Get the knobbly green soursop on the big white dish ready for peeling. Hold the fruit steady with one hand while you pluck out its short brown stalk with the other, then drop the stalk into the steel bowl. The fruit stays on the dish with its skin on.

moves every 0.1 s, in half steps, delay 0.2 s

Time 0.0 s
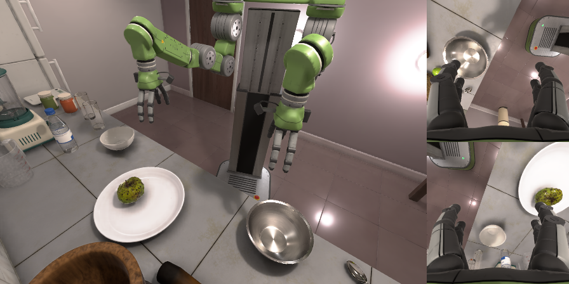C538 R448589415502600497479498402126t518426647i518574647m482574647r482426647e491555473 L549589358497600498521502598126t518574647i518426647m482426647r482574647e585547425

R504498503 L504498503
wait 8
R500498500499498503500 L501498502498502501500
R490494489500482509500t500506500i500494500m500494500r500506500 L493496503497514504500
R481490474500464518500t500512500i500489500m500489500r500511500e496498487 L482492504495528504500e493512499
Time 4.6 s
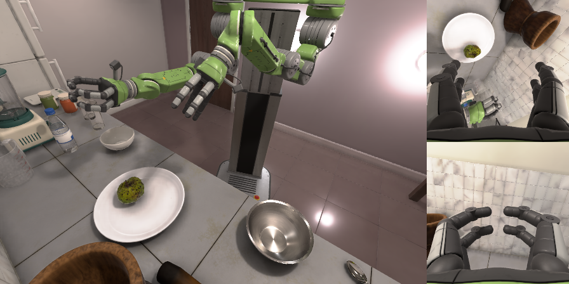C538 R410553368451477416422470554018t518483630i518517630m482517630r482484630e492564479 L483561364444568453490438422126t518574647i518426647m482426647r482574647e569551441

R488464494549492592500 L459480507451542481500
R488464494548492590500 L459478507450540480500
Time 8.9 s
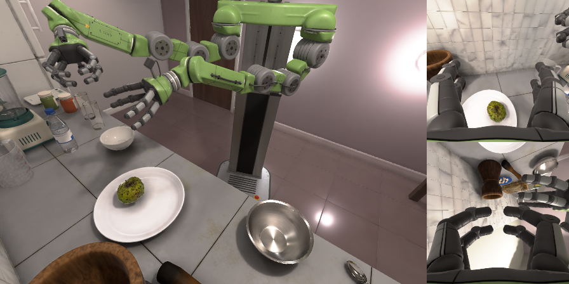C538 R411551380540549423590493543018t518483630i518517630m482517630r482484630e448547466 L440566368426523437435500576126t518574647i518426647m482426647r482574647e551572445

R505544502e499542498 L504544503e496542497
R506540504e499538498 L504540503e496538497
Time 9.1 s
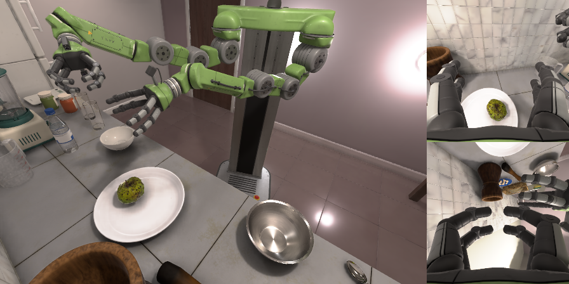C538 R411556380540549423590493543018t518483630i518517630m482517630r482484630e448552466 L440571368426523437435500576126t518574647i518426647m482426647r482574647e551577445

R506536504e497534499 L504536503e496536497
R506536504e497536499 L505536502e496536497
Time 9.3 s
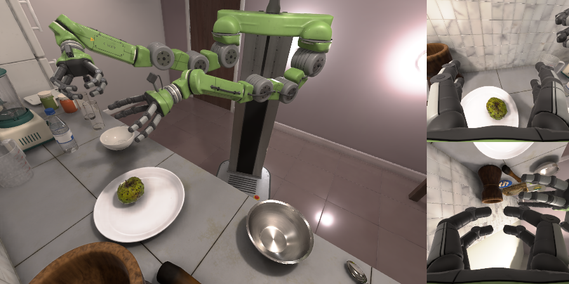C538 R411561380540549423590493543018t518483630i518517630m482517630r482484630e448556466 L440576368426523437435500576126t518574647i518426647m482426647r482574647e551581446

R506538504e497538499 L505538502e496536497
R506538504e497538499 L503538501e496536497
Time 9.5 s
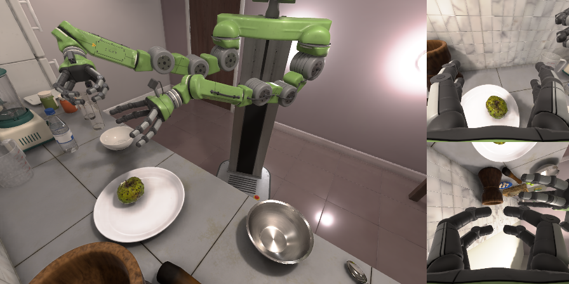C538 R411565380540549423590493543018t518483630i518517630m482517630r482484630e448560466 L440580368426523437435500576126t518574647i518426647m482426647r482574647e551585446

R505540502e497536499 L503540501e496538497
R504536503e497532499 L504536503e496536497
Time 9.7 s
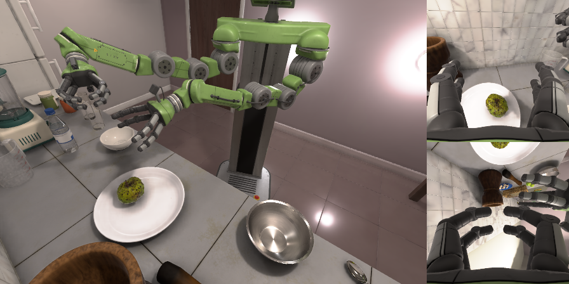C538 R411569380540549423590493543018t518483630i518517630m482517630r482484630e448565466 L440584368426523437435500576126t518574647i518426647m482426647r482574647e551589445

R506532504e497530499 L505532502e496532497
R506532504e497532499 L504532503e496532497
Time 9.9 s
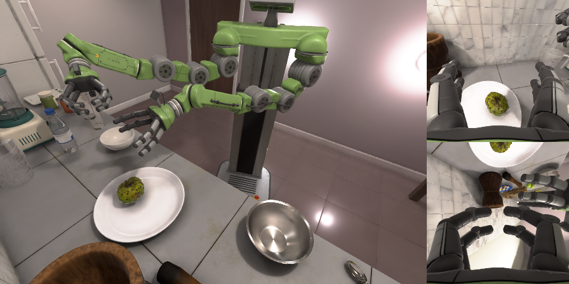C538 R411573380540549423590493543018t518483630i518517630m482517630r482484630e448568466 L440588368426523437435500576126t518574647i518426647m482426647r482574647e551593445

R506536504e497536499 L504534503e496534497
R506536504e497536499 L504536503e496534497
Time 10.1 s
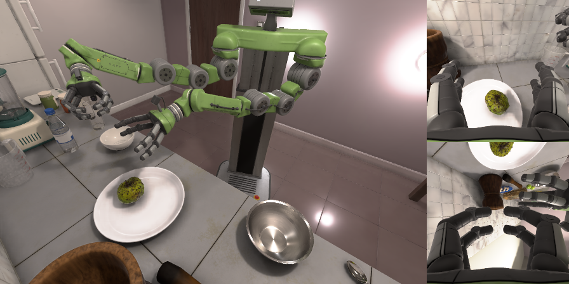C538 R411576380540549423590493543018t518483630i518517630m482517630r482484630e448570466 L440591368426523437435500576126t518574647i518426647m482426647r482574647e551595445

R504536505e497534499 L503536501e496534497
R504536503e497534499 L503536501e496534497
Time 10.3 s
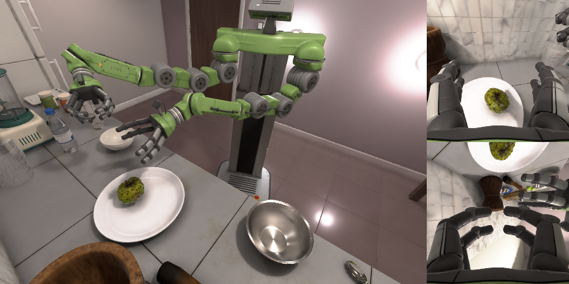C538 R411581380540549423590493543018t518483630i518517630m482517630r482484630e448576466 L440595368426523437435500576126t518574647i518426647m482426647r482574647e551601445

R505532502e497530499 L505530502e496532497
R505530502e499530498 L505528502e497530499
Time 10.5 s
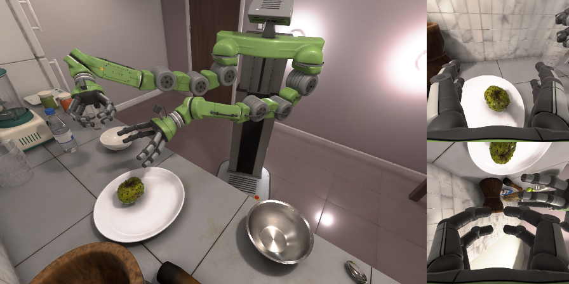C538 R411584380540549423590493543018t518483630i518517630m482517630r482484630e448580466 L440600368426523437435500576126t518574647i518426647m482426647r482574647e551605445

R506528504e499528498 L504528503e496528497
R504530505e497528499 L504530503e496530497
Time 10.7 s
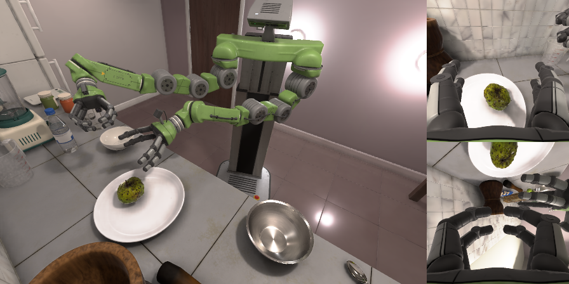C538 R411588380540549423590493543018t518483630i518517630m482517630r482484630e448583466 L440603368426523437435500576126t518574647i518426647m482426647r482574647e551608445

R504528505e497528499 L504528503e496530497
R505532502e497530499 L504532503e497530499
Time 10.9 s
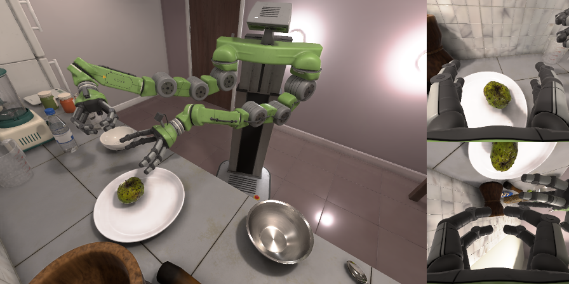C538 R411591380540549423590493543018t518483630i518517630m482517630r482484630e448586466 L440606368426523437435500576126t518574647i518426647m482426647r482574647e551611445

R505530502e499528498 L503530501e496528497
R505528502e499528498 L503528501e496528497
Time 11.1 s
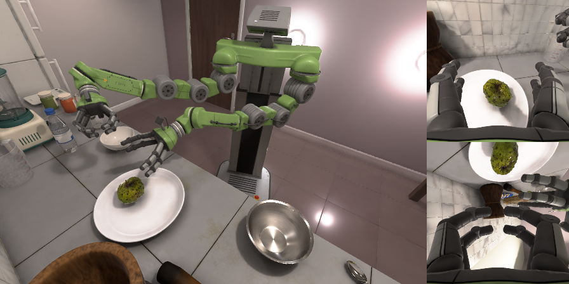C538 R411594380540549423590493543018t518483630i518517630m482517630r482484630e448590466 L440609368426523437435500576126t518574647i518426647m482426647r482574647e551615445

R504526505e500528500 L505526502e496528497
R504528505e497528499 L504528503e496528497
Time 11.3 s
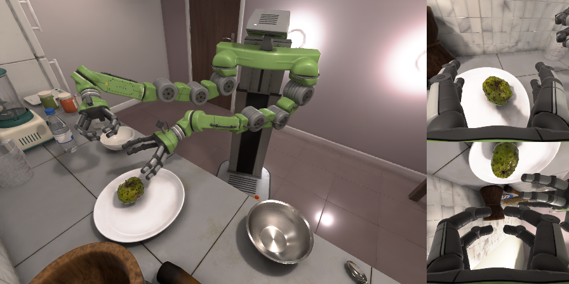C538 R411598380540549423590493543018t518483630i518517630m482517630r482484630e448593466 L440613368426523437435500576126t518574647i518426647m482426647r482574647e551618445

R506530504e497528499 L504528503e497526499
R505528502e499528498 L503528501e496526497
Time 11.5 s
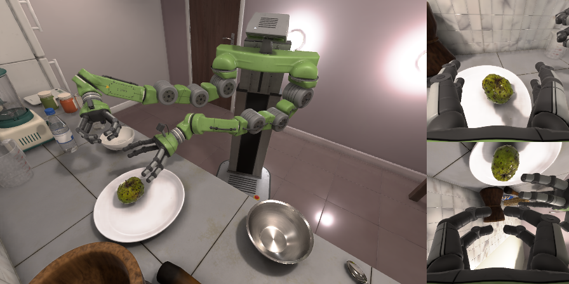C538 R411601380540549423590493543018t518483630i518517630m482517630r482484630e448596466 L440616368426523437435500576126t518574647i518426647m482426647r482574647e551621445

R505526502e499526498 L503526501e496526497
R504520503e499520498 L504520503e496524497
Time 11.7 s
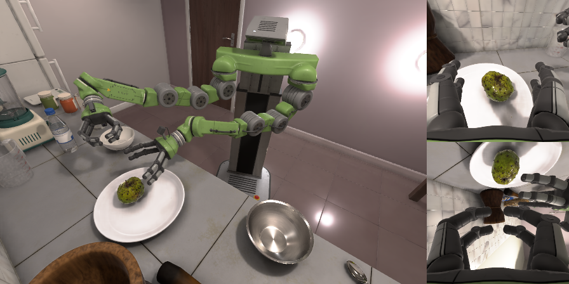C538 R411604380540549423590493543018t518483630i518517630m482517630r482484630e448599466 L440619368426523437435500576126t518574647i518426647m482426647r482574647e551624445

R504512503e500512500 L504510503e496516497
hold
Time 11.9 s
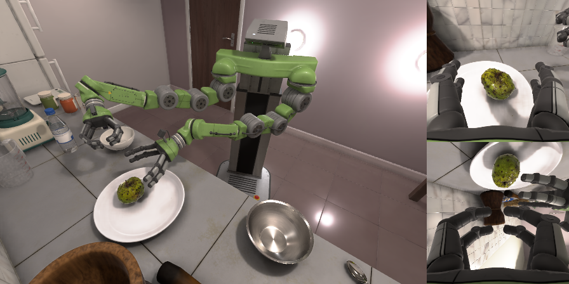C538 R411607380540549423590493543018t518483630i518517630m482517630r482484630e448602466 L440622368426523437435500576126t518574647i518426647m482426647r482574647e551627445

R506498504e500500500 Le496500497
hold
